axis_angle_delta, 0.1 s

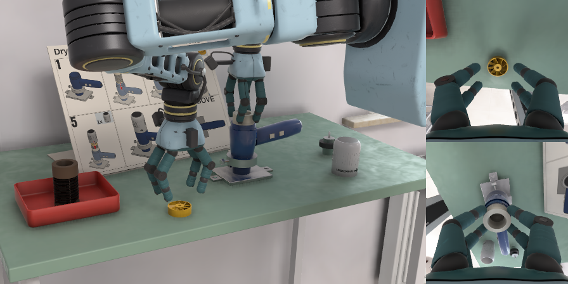R 476 40 142, 0 1 -100, 96 -27 0, 32, tips 19 -24 130, 19 24 130, -19 24 130, -19 -24 130. L 379 258 54, 0 0 -100, 0 -100 0, 53, tips 19 35 131, 19 -35 131, -19 -35 131, -19 35 131. Base. Camera -477 777 477, 78 -54 -32, -56 -83 3

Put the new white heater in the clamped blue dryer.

right position: 0.0 -0.6 2.6; gripper: 4.7; thumb: 0.0 -1.1 0.0; index: 0.0 1.1 0.0; middle: 0.0 1.1 0.0; ring: 0.0 -1.2 0.0
left position: 0.0 0.0 0.0; rotation: 0.86 0.50 0.07 0.1; gripper: 5.3; thumb: 0.0 0.0 0.0; index: 0.0 0.0 0.0; middle: 0.0 0.0 0.0; ring: 0.0 0.0 0.0
base: 0.0 0.0 0.0
